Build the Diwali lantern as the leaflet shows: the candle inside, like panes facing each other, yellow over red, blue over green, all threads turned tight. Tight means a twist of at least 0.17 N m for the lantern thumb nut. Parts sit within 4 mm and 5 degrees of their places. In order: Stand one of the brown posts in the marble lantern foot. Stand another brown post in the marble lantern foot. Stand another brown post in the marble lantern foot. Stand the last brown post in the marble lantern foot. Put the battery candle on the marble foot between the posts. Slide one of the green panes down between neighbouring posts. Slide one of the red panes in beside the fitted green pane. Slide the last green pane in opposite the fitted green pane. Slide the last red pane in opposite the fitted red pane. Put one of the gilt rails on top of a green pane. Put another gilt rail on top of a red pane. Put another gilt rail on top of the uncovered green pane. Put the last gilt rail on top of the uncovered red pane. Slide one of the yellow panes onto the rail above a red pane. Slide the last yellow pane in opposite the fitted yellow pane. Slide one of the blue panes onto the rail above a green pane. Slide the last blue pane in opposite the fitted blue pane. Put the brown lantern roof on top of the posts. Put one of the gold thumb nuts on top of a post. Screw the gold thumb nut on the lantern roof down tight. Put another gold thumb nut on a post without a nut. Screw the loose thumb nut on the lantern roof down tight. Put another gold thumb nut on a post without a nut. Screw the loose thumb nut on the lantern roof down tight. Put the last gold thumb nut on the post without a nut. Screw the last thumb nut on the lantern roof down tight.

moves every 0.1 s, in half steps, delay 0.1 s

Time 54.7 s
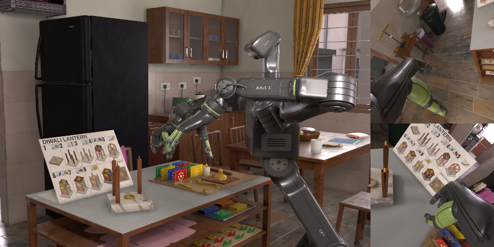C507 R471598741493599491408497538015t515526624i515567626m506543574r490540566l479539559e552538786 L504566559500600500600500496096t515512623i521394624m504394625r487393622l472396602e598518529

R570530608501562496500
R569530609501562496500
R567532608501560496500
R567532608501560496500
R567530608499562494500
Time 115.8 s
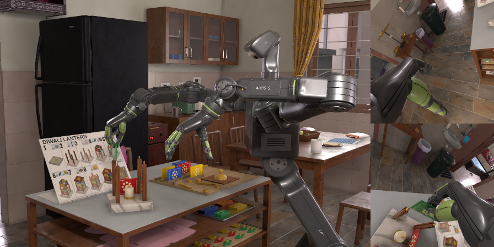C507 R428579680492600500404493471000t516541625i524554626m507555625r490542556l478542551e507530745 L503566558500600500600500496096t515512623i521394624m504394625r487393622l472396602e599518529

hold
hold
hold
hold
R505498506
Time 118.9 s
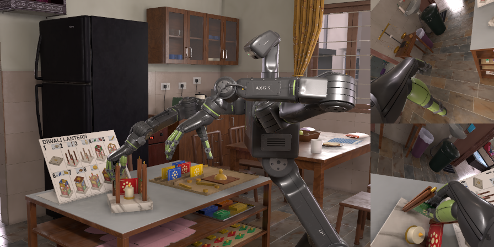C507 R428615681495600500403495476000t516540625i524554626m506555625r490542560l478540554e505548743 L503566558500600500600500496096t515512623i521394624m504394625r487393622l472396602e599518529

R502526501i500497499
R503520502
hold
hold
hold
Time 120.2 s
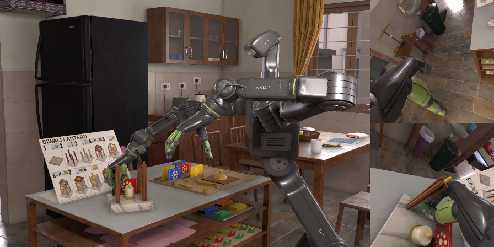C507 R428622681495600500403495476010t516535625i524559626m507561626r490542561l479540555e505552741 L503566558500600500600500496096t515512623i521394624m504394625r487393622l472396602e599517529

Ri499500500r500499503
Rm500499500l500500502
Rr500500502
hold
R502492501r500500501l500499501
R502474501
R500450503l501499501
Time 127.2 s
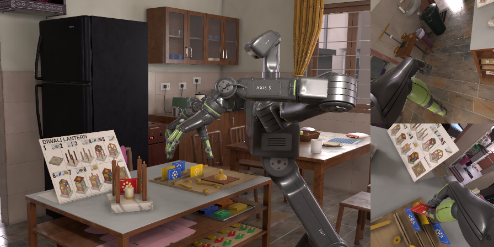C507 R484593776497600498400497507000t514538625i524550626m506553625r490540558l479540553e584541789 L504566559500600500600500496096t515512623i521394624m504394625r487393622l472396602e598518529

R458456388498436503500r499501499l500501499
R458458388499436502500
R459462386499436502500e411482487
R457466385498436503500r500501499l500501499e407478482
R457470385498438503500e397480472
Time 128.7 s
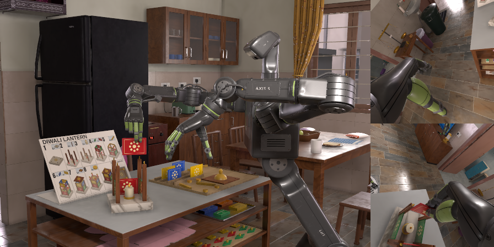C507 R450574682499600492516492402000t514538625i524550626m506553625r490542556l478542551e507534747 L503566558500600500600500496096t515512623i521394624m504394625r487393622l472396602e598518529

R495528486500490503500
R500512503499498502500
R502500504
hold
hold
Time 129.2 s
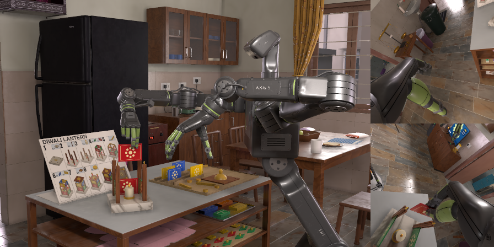C507 R448579676499600492528492404000t514538625i524550626m506553625r490542556l478542551e503537738 L503566559500600500600500496096t515512623i521394624m504394625r487393622l472396602e599518529

hold
R503498502
R506498505
hold
hold
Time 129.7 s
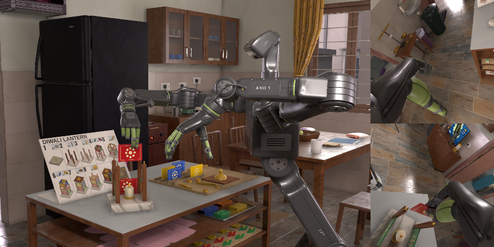C507 R448579676499600492528493404000t514538625i524550626m506553625r490542556l478542551e503537738 L503566558500600500600500496096t515512623i521394624m504394625r487393622l472396602e599518529

hold
hold
R503496502503510500500
R505494504504518501500
R505498504503518502500
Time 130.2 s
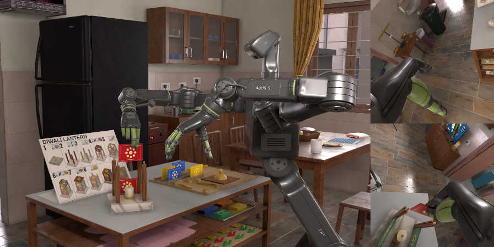C507 R448578676499600493523494403000t515538625i524550626m506553625r490542556l478542551e503537739 L503566558500600500600500496096t515512623i521394624m504394625r487393622l472396602e599518529

R505502504502514501500
R503502502500510500500t504512496m500494497r500501499
hold
hold
hold
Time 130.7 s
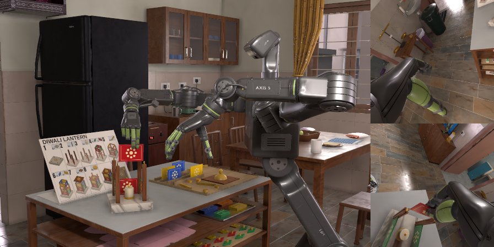C507 R449579676498600495514495401000t515538625i524551626m507553625r490543556l478542551e505536743 L503566558500600500600500496096t515512623i521394624m504394625r487393622l472396602e599518529

R503508502500498500500
R502518504502496501500
R500520503500496500500
R502516501
R503514500
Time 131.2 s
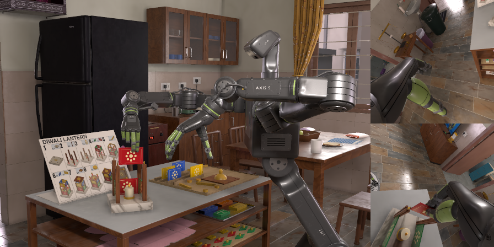C507 R449583676498600495516495401000t515538625i524551626m507553625r490543556l478542551e505538742 L503566558500600500600500496096t515512623i521394624m504394625r487393622l472396602e599518529

R503510502
R503506502
hold
hold
hold
R502516501t503511497i500500499m499495498
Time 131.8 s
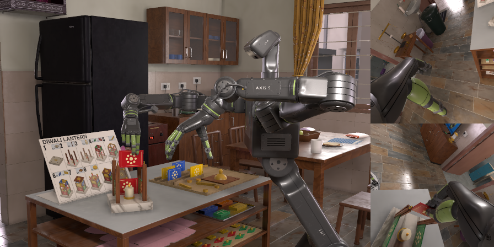C507 R449585676498600495516495401000t515538625i524551626m507553625r490543556l478542551e505540742 L503566558500600500600500496096t515512623i521394624m504394625r487393622l472396602e599518529

R502536501502500501500t503510497m499496498r500500501l500500501
R503552502t503509497r500500502
R503558502l501499502e500522497
R502560501i500500499r500499502l501499502
R502560501500500503500
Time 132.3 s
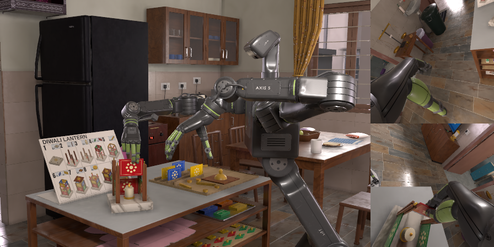C507 R449596676498600496516496401000t515538625i524551626m506553625r490543557l478542552e505544742 L503566558500600500600500496096t515512623i521394624m504394625r487393622l472396602e599518529

R503560502t502508498r500499502
R503558502m500497499l500500501
R502552501
R502546501
R502540501i500501499
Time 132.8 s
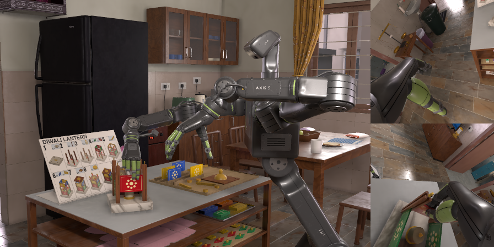C507 R448612676497600496516496401000t515537625i524551626m506553625r490541560l478541554e505553740 L503566558500600500600500496096t515512623i521394624m504394625r487393622l472396602e599518529

R502536501502500501500l501499501e498512489
R502526501
R502516504
R503508502
hold
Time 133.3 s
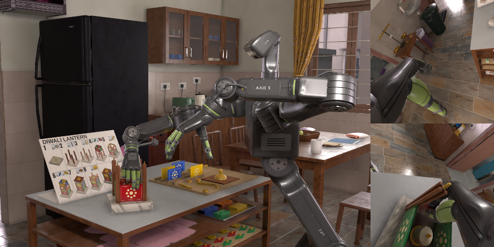C507 R448621676497600497516497401000t515538625i524551626m507553625r490541560l479540555e505557738 L503566558500600500600500496096t515512623i521394624m504394625r487393622l472396602e599518529

hold
R502498501t501504499m500498499
Rt501500500m500499500
Rt500498500i500502501m500502500
R500494503t500496500i501508502m500505500
R502476504t500491499i500514500m500511500r500500502l500500501
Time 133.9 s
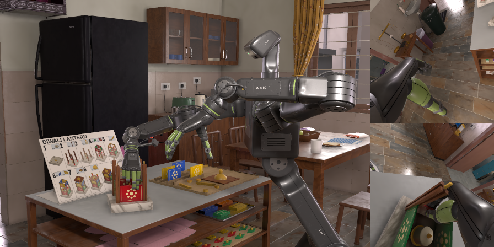C507 R448621676497600497516497401001t515536626i523550626m507553625r490541560l479540555e505557738 L503566558500600500600500496096t515512623i521394624m504394625r487393622l472396602e598518529

R503452502t500490499i500517499m500511500r500499503l500500502
R502420501t500495499i500512499r500498503l500499503
R503394502i500505499r500499503e497446515
R504382508500504500500l500500502e500438520
R506388522497510500500t500501500r500500502l500500502e510440534
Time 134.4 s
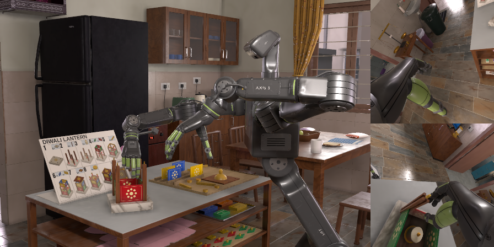C507 R448605676497600497516497401024t515527624i524567626m507565625r490540563l479539557e505549741 L503566558500600500600500496096t515512623i521394624m504394625r487393622l472396602e599517529

R519428563494530501500i500499500r500500502
R530470608492552501500
R535488632489562502500
R537494633489562502500e611492613
R538498629490560503500e614490592
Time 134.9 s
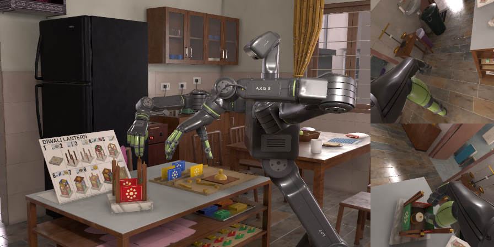C507 R453589696493600493482492402022t515528624i523565625m507566625r490540566l479539559e520541766 L503566558500600500600500496096t515512623i521394624m504394625r487393622l472396602e599518529

R535498626490556503500e614496575
R535504626492554501500e611504561
R532506627492552501500e608504546
R533512628493550500500e603504535
R535514626494550501500e597502526
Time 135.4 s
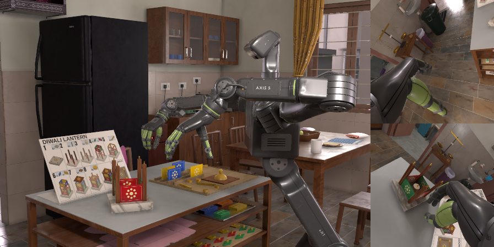C507 R462590731486598489435483426022t515528624i523565625m507566625r490540566l479539559e551540785 L503566558500600500600500496096t515512623i521394624m504394625r487393622l472396602e598518529

R537518623496548499500
R540520623497548498500
R542524622498548496500
R544526620499546494500
R546530617499546494500
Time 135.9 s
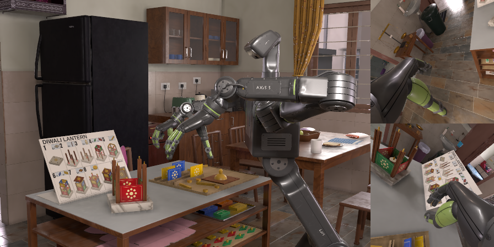C507 R472595765483598492409481464022t515528624i523565625m507566625r490540566l479539559e575541790 L504566559500600500600500496096t515512623i521394624m504394625r487393622l472396602e598518529

R546530614499546494500
R547532616499546492500
R550534615499544492500
R552536612500544493500e527502497
R556536610500544493500e523504499
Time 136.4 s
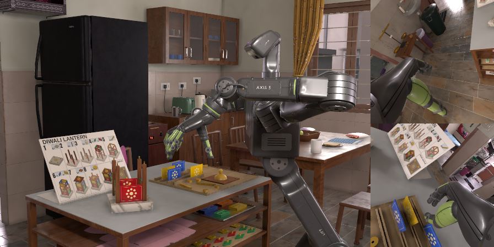C507 R485604798486599496401487506022t515528624i523565625m507566625r490540566l479539559e587540789 L504566559500600500600500496096t515512623i521394624m504394625r487393622l472396602e598518529

R557536608500544493500e513500499
R560536608500544493500e504496501
R563542605500544493500
R564542603500542493500
R564540603500542493500
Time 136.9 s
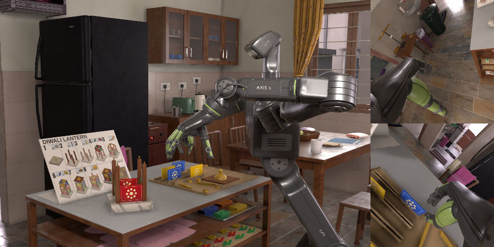C507 R502615828492600499411493546022t515528624i523565625m507566625r490540566l479539559e590540789 L504566559500600500600500496096t515512623i521394624m504394625r487393622l472396602e598518529

R565540601500542493500
R563542597500540493500
R554544586499536494500
R535542555501524496500
R514538525
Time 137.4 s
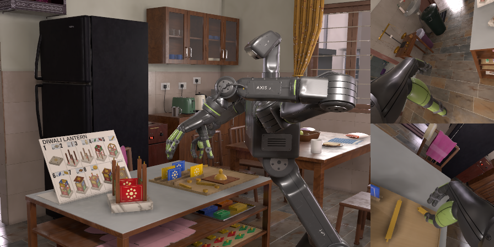C507 R519627854498600499435499576022t515528624i523565625m507566625r490540566l479539559e582542790 L504566559500600500600500496096t515512623i521394624m504394625r487393622l472396602e598518529

R503522507503502500500
hold
hold
R498498499
hold
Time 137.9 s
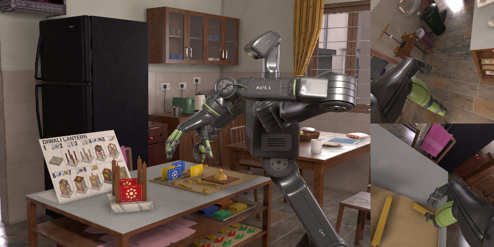C507 R521633858498600500438499578022t515528624i523565625m507566625r490540566l479539559e577544790 L504566559500600500600500496096t515512623i521394624m504394625r487393622l472396602e598518529

R497504498
R497514498
R497522498500502500500
R498526499
R498526499
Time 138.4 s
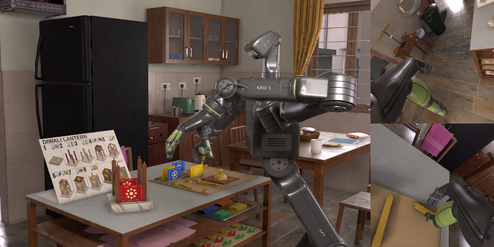C507 R520636858498600500438499579022t515528624i523565625m507566625r490540566l479539559e574545790 L504566559500600500600500496096t515512623i521394624m504394625r487393622l472396602e598518529

R500524500
R500518497
hold
hold
hold
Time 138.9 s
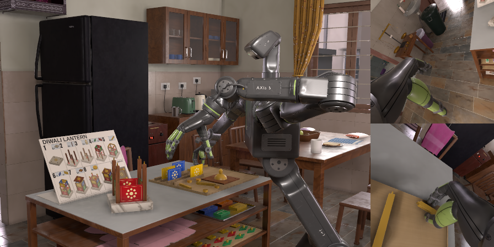C507 R520641858498600500439499579022t515529624i523565625m507566625r490540566l479539559e570549789 L504566559500600500600500496096t515512623i521394624m504394625r487393622l472396602e598518529

hold
Rt500504500i500495500m500495500
hold
Ri500495500m500495500
Rt500505500i500495500m500495500
Rt500506500i500495500m500495500
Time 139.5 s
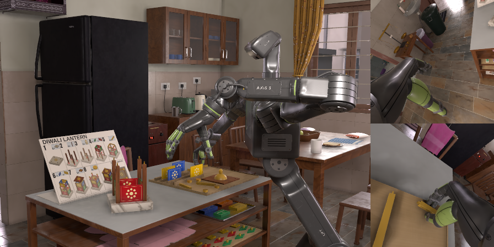C507 R520641858498600500439499579016t515530625i523560625m507560625r490540566l479539559e570549789 L504566558500600500600500496096t515512623i521394624m504394625r487393622l472396602e598518529

Ri500495500m500495500
Rt500508499i500494500m500495500
Rt500504499i500494500m500495500
Rt501508498i500498499m499498499
Rt501512497i499497498m499497498r500501498l500500498
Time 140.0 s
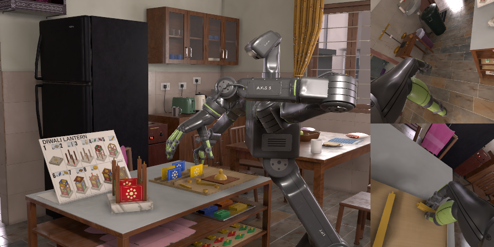C507 R520641858498600500439499579009t515530625i524554627m507555626r490540566l479539559e570549789 L504566558500600500600500496096t515512623i521394624m504394625r487393622l472396602e598518529

R498496499t501514496r500500497l501500497
R499480502t501514496i499496498m500496498
R499464502i499494498r500500497l501501497
R501458498t501511497m500494497r500500497
R502466497
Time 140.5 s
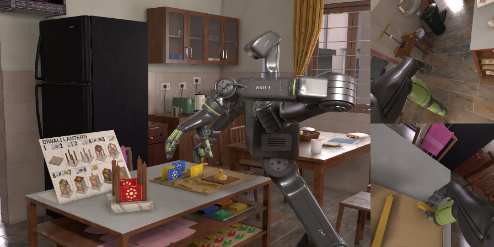C507 R520636858498600500439499579008t515533625i524555626m506556626r490540562l479540556e573546789 L504566559500600500600500496096t515512623i521394624m504394625r487393622l472396602e598518529

Rr500500497l500500498
R498494499
hold
Rr500501498l500501498
hold
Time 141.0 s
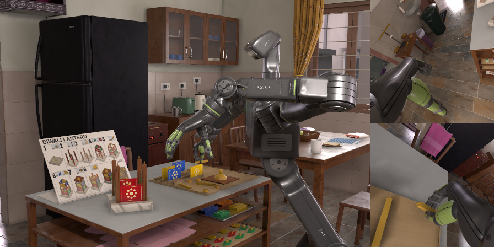C507 R520633858498600500439499579007t515533625i524555626m507556625r491540559l479540553e576544790 L504566559500600500600500496096t515512623i521394624m504394625r487393622l472396602e598518529

hold
R497496493r499501499l500501499
hold
hold
Rr500501499
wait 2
B504506494
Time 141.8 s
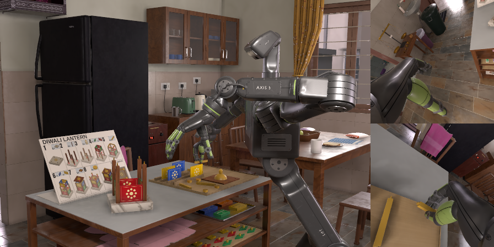C507 R520633858498600500439499579007t515533625i524555626m507556625r490542556l478542551e576544790 L504566559500600500600500496096t515512623i521394624m504394625r487393622l472396602e598518529

B511516484
B519528472
B525538463
B531545456
B534549452
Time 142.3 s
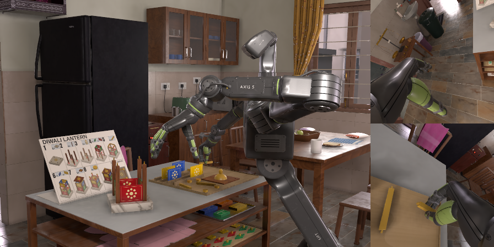C507 R528634852498600500445499583007t515533625i524555626m507556625r490542556l478542551e579544779 L489565555500600500599500489096t515512623i521394624m504394625r487393622l472396602e581518518

B534549452
Ri498493497r500501499 B531545455
B526538462
B520529471
B512517482
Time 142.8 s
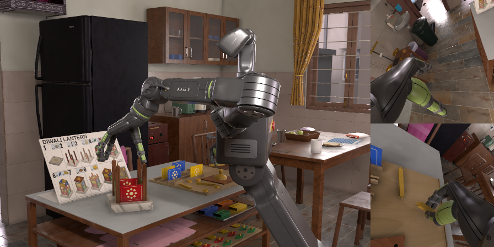C507 R542632834499600501460499592007t515533625i524555625m507555625r490543556l478542551e581544755 L453566548500600500596500472096t515512623i521394624m504394625r487393622l472396602e539518497

hold
hold
hold
hold
hold
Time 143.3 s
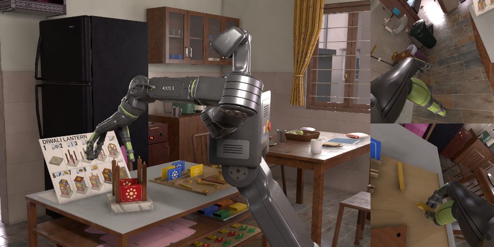C507 R546633832498600500463499593007t515533625i524555625m507555625r490543556l478542551e581544751 L448565550500600500595500469096t515512623i521394624m504394625r487393622l472396602e531518495

hold
hold
hold
hold
hold
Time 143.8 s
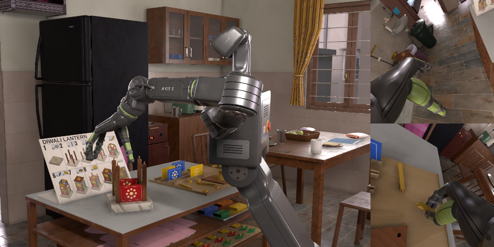C507 R545633832498600500463499593007t515533625i524555625m507555625r490543556l478542551e581544751 L448566549500600500595500469096t515512623i521394624m504394625r487393622l472396602e531518495

R493478490500498500500
R483460475500494500500
R467448447500486500500
R450444419500476500500
R439442404502470501500
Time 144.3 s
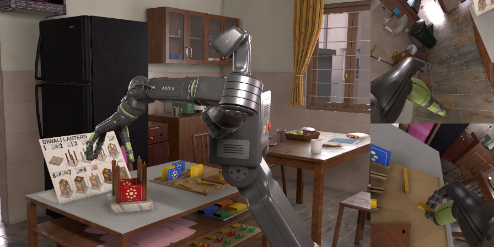C507 R542626826498600500458499591007t515533625i524555625m507555625r490543556l478542551e589541749 L448566549500600500595500469096t515512623i521394624m504394625r487393622l472396602e531518495

R433442398500470500500
R433444395500470500500
R433446395499468502500e530494482
R431450394497468500500e522500486
R430452392497468500500e513502492
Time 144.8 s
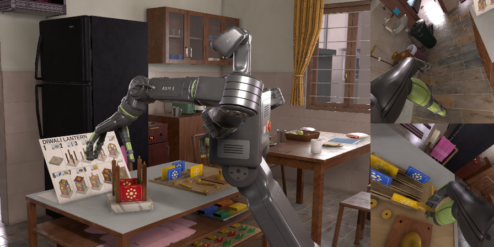C507 R525611800498600502435497576007t515533625i524555625m507555625r490543556l478542551e602536742 L448566549500600500595500469096t515512623i521394624m504394625r487393622l472396602e531518495

R430456392498468499500
R430458392498468499500
R428462391497468500500
R429464390499466502500
R429466390500466500500
